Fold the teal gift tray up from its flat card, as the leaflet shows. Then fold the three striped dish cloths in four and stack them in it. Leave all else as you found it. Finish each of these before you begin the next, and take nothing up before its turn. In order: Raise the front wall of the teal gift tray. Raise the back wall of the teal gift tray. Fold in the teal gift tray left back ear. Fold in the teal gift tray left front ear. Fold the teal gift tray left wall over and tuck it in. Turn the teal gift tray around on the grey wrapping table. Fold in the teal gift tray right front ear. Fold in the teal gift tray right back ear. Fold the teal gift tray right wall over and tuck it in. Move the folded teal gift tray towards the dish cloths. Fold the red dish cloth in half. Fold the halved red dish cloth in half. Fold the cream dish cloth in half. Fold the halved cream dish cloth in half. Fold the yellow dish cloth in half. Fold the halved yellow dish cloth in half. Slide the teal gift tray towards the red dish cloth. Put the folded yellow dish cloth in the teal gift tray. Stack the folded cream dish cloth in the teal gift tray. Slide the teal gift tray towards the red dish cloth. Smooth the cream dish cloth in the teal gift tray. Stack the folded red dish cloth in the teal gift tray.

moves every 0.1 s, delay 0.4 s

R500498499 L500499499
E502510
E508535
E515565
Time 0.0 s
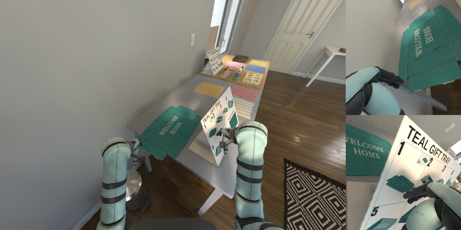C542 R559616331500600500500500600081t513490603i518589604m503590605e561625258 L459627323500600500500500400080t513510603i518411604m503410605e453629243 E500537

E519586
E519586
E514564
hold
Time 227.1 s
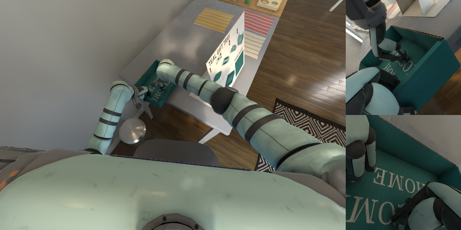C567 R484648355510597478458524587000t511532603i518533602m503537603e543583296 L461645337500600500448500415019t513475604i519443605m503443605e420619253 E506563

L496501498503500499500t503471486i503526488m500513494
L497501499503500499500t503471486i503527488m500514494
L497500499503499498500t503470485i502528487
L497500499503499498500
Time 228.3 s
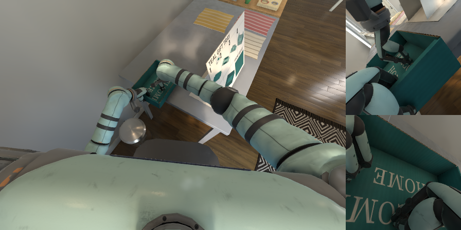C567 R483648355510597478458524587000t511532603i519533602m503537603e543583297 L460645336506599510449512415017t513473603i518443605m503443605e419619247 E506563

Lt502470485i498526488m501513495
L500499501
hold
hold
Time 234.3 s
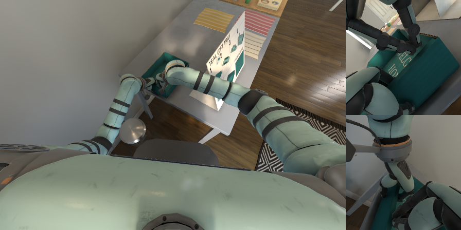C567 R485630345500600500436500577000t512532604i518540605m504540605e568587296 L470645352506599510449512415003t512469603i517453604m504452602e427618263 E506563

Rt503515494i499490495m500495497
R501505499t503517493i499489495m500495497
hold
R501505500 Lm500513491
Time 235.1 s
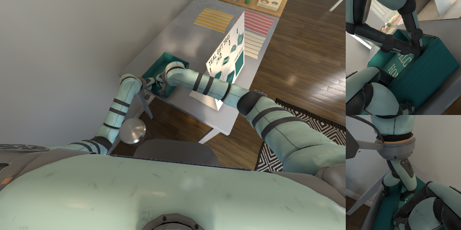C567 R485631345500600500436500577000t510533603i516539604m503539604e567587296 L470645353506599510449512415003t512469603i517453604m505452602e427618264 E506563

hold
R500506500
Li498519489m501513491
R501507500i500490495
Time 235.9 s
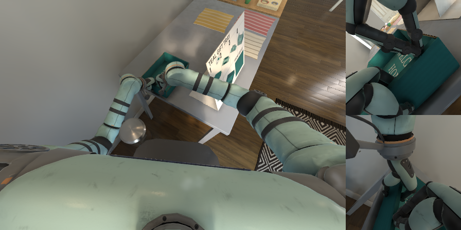C567 R485631345500600500436500577000t510534603i516538604m503539604e567587296 L470645353506599510449512415003t512469603i518453604m507452602e426618264 E506563

Lt506474486m499513491
hold
hold
Lm498514491
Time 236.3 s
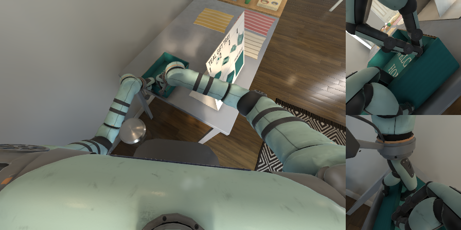C567 R485631345500600500436500577000t511534603i519537604m503539604e567587296 L470645353506599510449512415003t512469603i518453604m504452602e426618264 E506563

hold
hold
Lt506480491i499515493m500512493
Lt505485494i499511495m500508495
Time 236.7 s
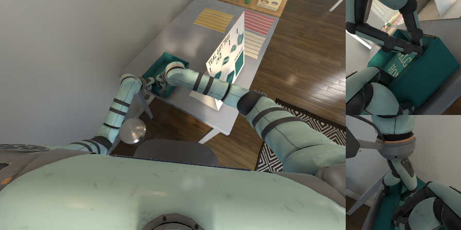C567 R485631345500600500436500577000t511534603i518537604m503539604e567587296 L470645353506599510449512415003t512469603i518453604m507452601e426618264 E506563

Lt504488496i500509496m500507497
Lt504490497i500507497m499506498
Lt504491497m500504498
Lt503492497i499506497m500504498
Lt503493498i500505498m500503499
Lt503494498
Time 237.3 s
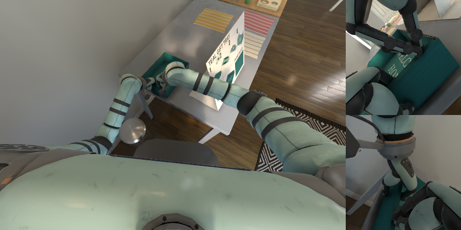C567 R485631345500600500436500577000t511534603i518537604m503539604e567587296 L470645353506599510449512415004t512469603i517453604m504452602e426618264 E506563

hold
Lt503493498i499507498m500505498
Li499506498
Lm501504499
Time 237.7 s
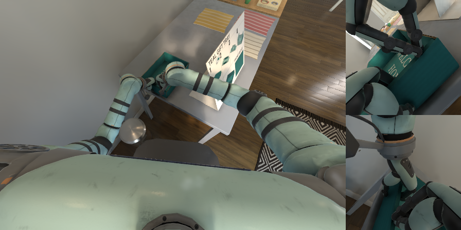C567 R485631345500600500436500577000t511534603i518537604m503539604e567587296 L470645353506599510449512415005t512470603i517452604m503451602e426618264 E506563

hold
hold
hold
hold
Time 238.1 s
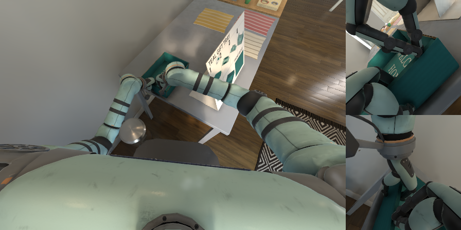C567 R485631345500600500436500577000t511534603i518537604m503539604e567587296 L470645353506599510449512415005t512470603i518452604m503452603e426618264 E506563

Lt501496499i500503499m500502499
Lt499500500i500501500m499500500
Lt500501500i500499500m500499500
Lt500502500i500498500m500498500
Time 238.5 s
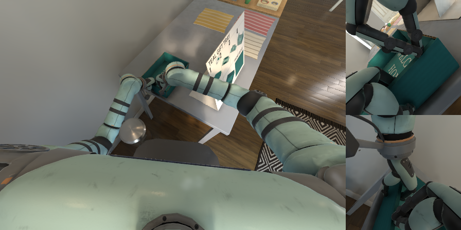C567 R485631345500600500436500577000t511534603i518537604m503539604e567587296 L470645353506599510449512415005t512470603i518452604m504451603e426618264 E506563

Lt501502500i500498500m501498500
Lt501503500i500497500m500497500
Lt500503500i500497500m500496500
R500507500 Lt500503500i500496500
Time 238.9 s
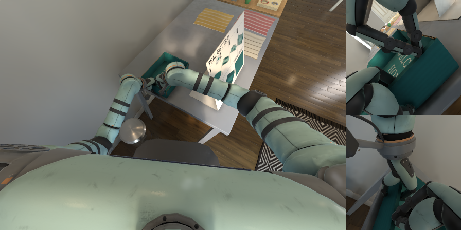C567 R485632345500600500436500577000t511534603i518537604m503539604e567587296 L470645353506599510449512415008t511471603i518451605m504450604e426618264 E506563

Lt500504501i500496500m500497501
Li500496500m500497501
Lt501503501
Lm500498501
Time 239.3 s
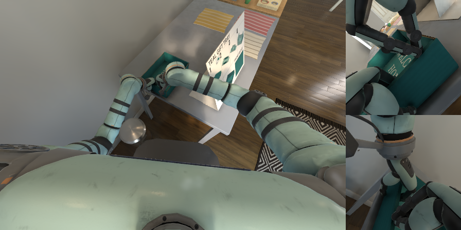C567 R485632345499600500436500577000t511535602i518537604m503539604e567588296 L470645353506599510449512415015t512475603i518447605m504446604e426618264 E506563

hold
Lt500501500
hold
hold
hold
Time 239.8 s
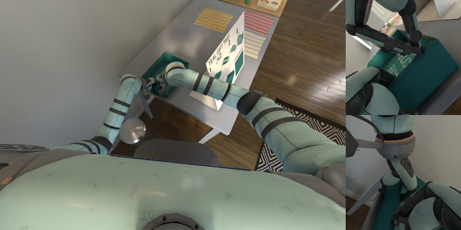C567 R485632345499600500436500577000t511535602i518537604m503539604e567588296 L470645353506599510449512415023t513479604i518443605m504442605e426618264 E506563

hold
L498500501
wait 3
R500498500
R499496500
R499491500
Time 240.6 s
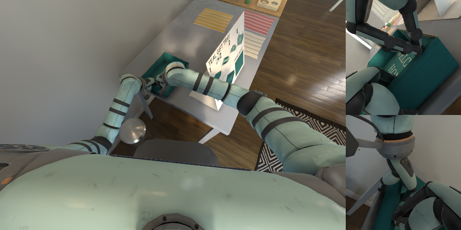C567 R485632345499600500436500577000t511535602i518537604m503539604e567588296 L470645353506599510449512415023t513479604i518443605m504442605e426618264 E506563

R500487498
R501491497
hold
hold
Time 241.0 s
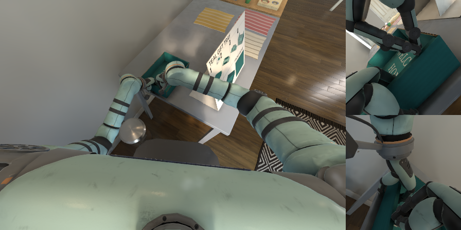C567 R485630344500600499436500577000t511536602i518537604m503539604e567587295 L470645353506599510449512415023t513479604i518443605m504442605e427618263 E506563

hold
hold
Rt503507498i498496498m501498499
R503494493500501500500t502498501i500502501m500501501
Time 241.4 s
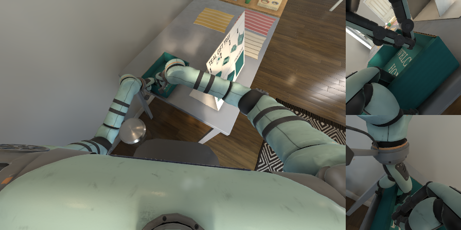C567 R485628345500600500436500577000t511536602i518537604m503539604e567586296 L470645353506599510449512415023t513479604i518443605m504442605e426618263 E506563

R507487483500503500500t501497501i500502501m500501501
R510482477501505500500t501498500
R510481476500506500500
R510482476500506499500t501500500
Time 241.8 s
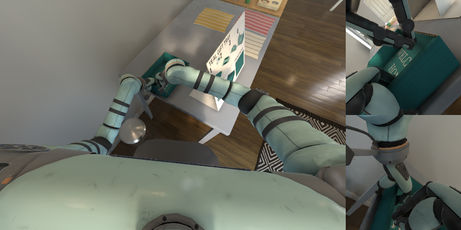C567 R485627343500600500437500578000t511534603i518539604m504540605e568586296 L470645353506599510449512415023t513479604i518443605m504442605e426618263 E506563

R509482475500505499500t501501500
R510481475499505499500t502508497i499495498m500498498
R510481475499506499500t503515494i498490495m501495497
R513483475500505500500t502511496i499494497m500498498
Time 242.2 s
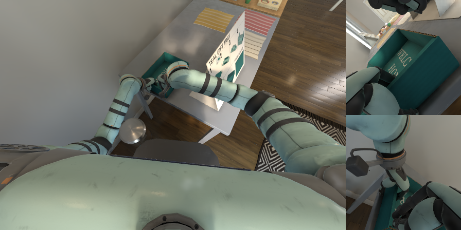C567 R489620334500600501444499583000t511532603i518540605m503541605e574587294 L470645353506599510449512415023t513479604i518443605m504442605e426618263 E506563

R520488476501504500500t501495501i501510502m500511502
R525491476501504500500t501477502i502526503m499527502
R527491476501504500500t501471502i500532501m499529501
R527492476501504500500i500524500m500521500
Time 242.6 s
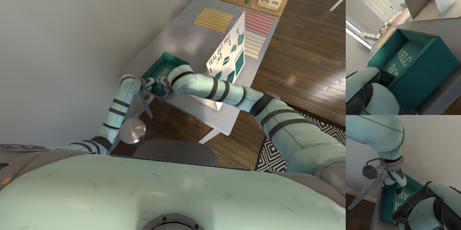C567 R494612323500600501450499587000t511535602i518538604m504540604e578588293 L470645353506599510449512415023t513479604i518443605m504442605e426618263 E506563

R526492476501504500500i499513499m501510499
R524492478501504500500i499504499
R520493481501503500500
R516494482501502500500t501500500i499500499e498533470
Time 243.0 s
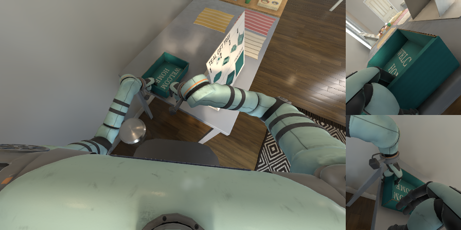C567 R505609313499600503455496589045t512511605i519568606m503568606e587589288 L470645353506599510449512415023t513479604i518443605m504442605e426618263 E506563

R511494486501501500500e464573438
R509497492500502500500e439576425
R506500497e458540454
R502501499
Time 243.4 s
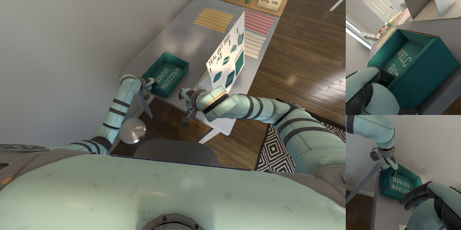C567 R513606305498600506459494591053t512506604i518572606m504572605e593589285 L470645353506599510449512415023t513479604i518443605m504442605e426618263 E506563

hold
hold
hold
hold
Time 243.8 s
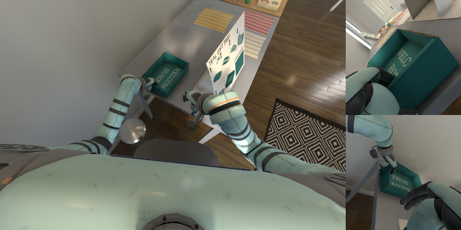C567 R517605303497600505461494592053t513507604i518572605m504572605e577615261 L470645353506599510449512415023t513479604i518443605m504442605e427618264 E506563

hold
R499499498
Re493503496
hold
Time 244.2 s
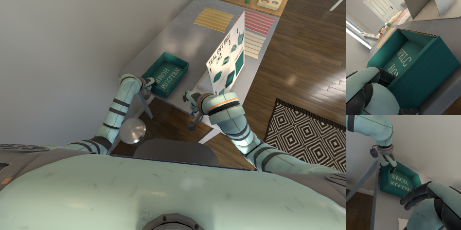C567 R516605303498600506461494592052t513507604i518572605m504572605e576614260 L470645353506599510449512415023t513479604i518443605m504442605e426618263 E506563

hold
hold
E494498
E474491
